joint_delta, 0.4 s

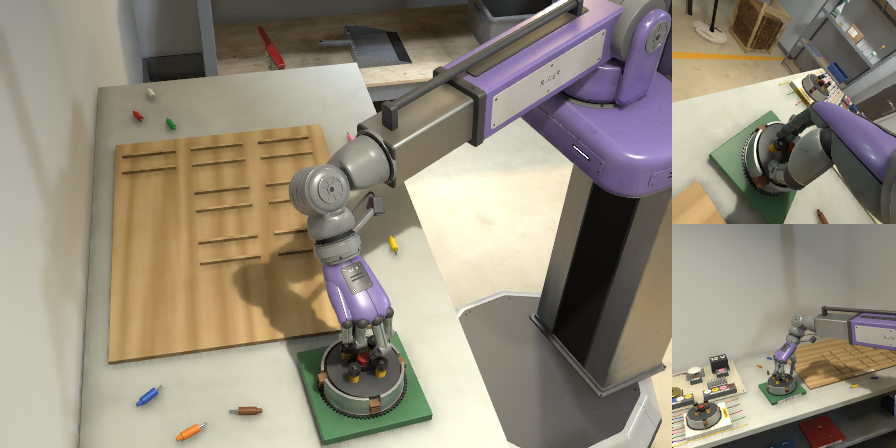R joints -13 85 135 37 -81 -87, 622 250 946, 0 0 -100, -9 100 0, 36, tips 15 22 122, 24 73 123, 7 75 122, -9 31 78, -18 32 70. Torso joints 705. Base. Camera 997 916 1847, -32 -67 -67, -90 43 0

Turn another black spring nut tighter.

R498502500499498503503t500501500i500499500m500510503r500500499l501500500 B500500500
